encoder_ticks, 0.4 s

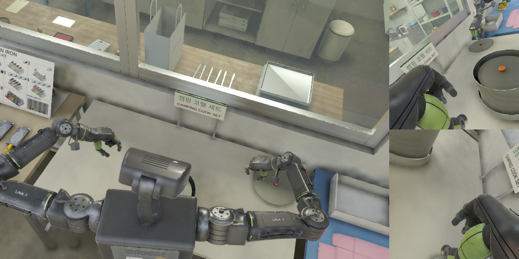R joints 62 86 -75 93 123 -59 -68, 403 -415 138, 0 1 -100, 47 88 1, 23, tips 14 21 124, 15 73 125, 7 43 74, -10 40 66, -21 39 59. L joints 85 81 -78 122 128 -54 -26, 358 192 293, -11 -35 -93, -47 84 -26, 21, tips 15 -22 124, 15 -71 125, 6 -44 74, -10 -40 66, -21 -39 59. Torso joints 453. Base. Camera -393 -66 1441, 62 -4 -78, 5 -99 9
2759,3022,1194,3105,3448,1373,1271,23,14,21,124,15,73,125,7,43,74,-10,40,66,-21,39,59,3012,2969,1165,3433,3508,1438,1747,21,15,-22,124,15,-71,125,6,-44,74,-10,-40,66,-21,-39,59,453,0,0,2048

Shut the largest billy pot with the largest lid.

2778,2966,1117,2862,3528,1379,1160,23,15,20,124,15,73,125,6,43,73,-10,40,66,-21,39,60,3012,2969,1164,3434,3506,1438,1747,21,15,-22,124,15,-71,125,6,-43,73,-10,-40,66,-21,-39,59,454,0,0,2048
